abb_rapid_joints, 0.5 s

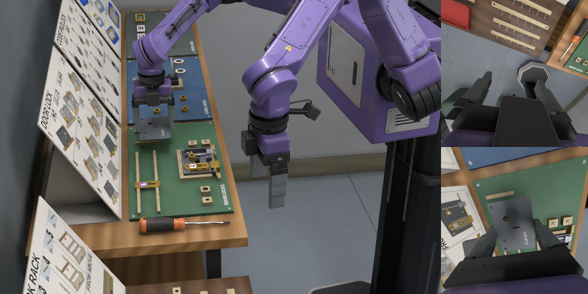R joints 102 45 66 92 -56 -89 -11, 547 -232 59, 1 0 -100, -99 15 -1, 77. L joints 158 -15 -34 106 49 -77 -19, 447 380 243, 0 0 -100, 0 -100 0, 94. Torso joints 748. Base. Camera 818 1435 993, -22 -83 -51, -96 27 -1
T_ROB_R: MoveAbsJ [102.5,45.4,66.1,92.0,-55.8,-88.8,-11.2], vmax, fine, tool0;
T_ROB_R: g_MoveTo 77.4;
T_ROB_L: MoveAbsJ [158.0,-15.3,-33.9,106.5,48.6,-76.9,-19.0], vmax, fine, tool0;
T_ROB_L: g_MoveTo 94.0;
Set_torso [748.0];
Set_base [0.0,0.0,0.0];

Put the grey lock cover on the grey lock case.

T_ROB_R: MoveAbsJ [105.7,35.6,65.6,105.7,-56.6,-85.9,9.9], vmax, fine, tool0;
T_ROB_R: g_MoveTo 67.4;
T_ROB_L: MoveAbsJ [158.2,-15.4,-34.0,106.5,48.6,-77.0,-19.0], vmax, fine, tool0;
